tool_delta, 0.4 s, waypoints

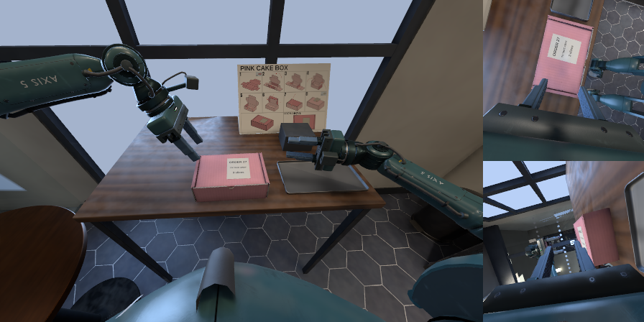R 146 286 375, -97 7 24, 6 100 -3, 40. L -119 256 338, 42 91 6, 8 3 -100, 60. Base. Head -6 42. Camera 1262, 0 67 74, 100 0 0

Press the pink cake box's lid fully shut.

done
